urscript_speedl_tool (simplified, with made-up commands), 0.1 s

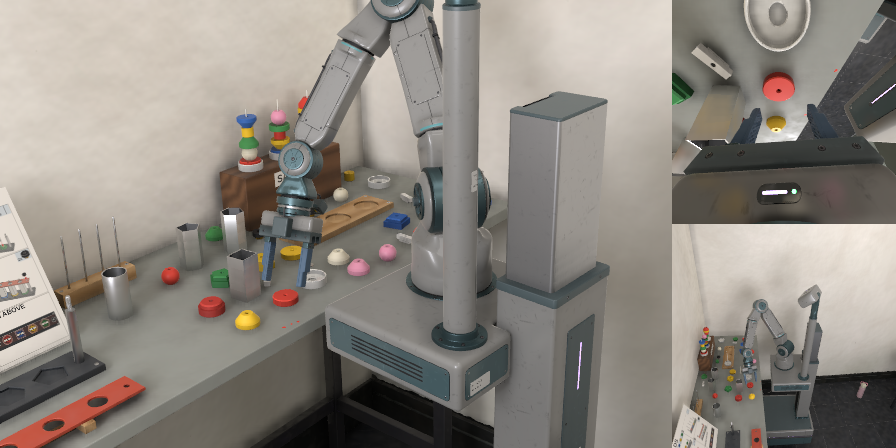R -134 733 1500, -19 91 -38, 89 -1 -46, 65. Base. Camera 789, -2 39 92, 100 5 0

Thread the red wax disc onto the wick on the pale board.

speedl(in_tool([0.059, -0.025, 0.055, 0.00, 0.00, 0.00]), a=5)
rq_move(103)
set_base([0.000, 0.000, 0.00])
